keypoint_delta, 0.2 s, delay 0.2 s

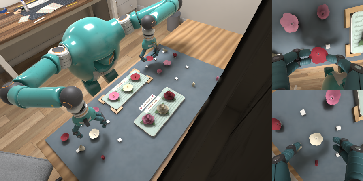R -237 644 330, 1 100 1, 87 -2 50, 86, tips 0 -55 146, 12 47 147, -12 49 147. L 36 657 801, 3 100 2, -82 3 -57, 35, tips 0 28 130, 12 -24 130, -12 -23 130. Base. Camera 715, -6 77 64, 100 7 0

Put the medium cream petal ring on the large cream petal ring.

R499510500519499510483500489t500513496i500490492m500489492 L451489444506499497489500505t500498500i500501499m500501500 B500500500
